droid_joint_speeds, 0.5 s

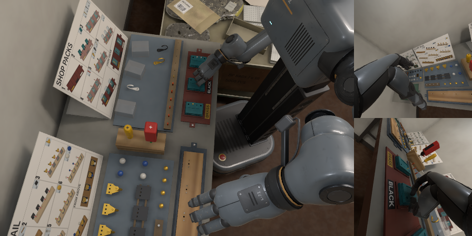R joints -56 3 -21 106 -64 6 27, 280 -160 22, 41 -16 -90, 82 51 28, 0, tips 17 35 107, 25 55 109, 6 45 64, -14 43 57. L joints 21 87 14 124 84 -91 39, 500 348 557, 0 0 -100, -100 0 0, 96, tips 17 13 122, 29 -106 123, 6 -107 125, -18 -107 121. Torso joints 813. Base. Camera 628 347 1097, -17 -32 -93, -94 34 6

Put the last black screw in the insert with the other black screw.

[0.00, 0.00, 0.00, 0.00, 0.00, 0.00, 0.00, 0.87, 0.001, -0.011, -0.002, 0.002, 0.004, 0.000, 0.000, -0.002, 0.018, 0.000, -0.002, 0.016, 0.00, 0.00, 0.00, 0.00, 0.00, 0.00, 0.00, 0.00, 0.000, 0.000, 0.000, 0.000, 0.000, 0.000, 0.000, 0.000, 0.000, 0.000, 0.000, 0.000, 0.000, 0.000, 0.000, 0.000]
